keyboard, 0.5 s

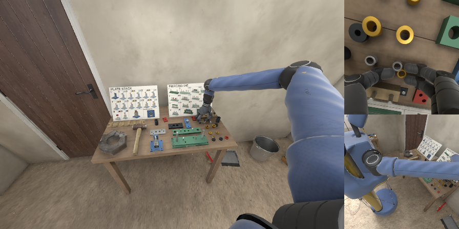R 273 698 776, -2 100 0, -96 -2 -29, 20, tips 0 -27 158, 15 15 160, -15 16 160. Base. Head -14 38. Camera 1501, 0 62 78, 100 0 0

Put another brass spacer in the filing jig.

> x8 thumb 0 5 -1 index 0 -2 0 middle 0 -2 0
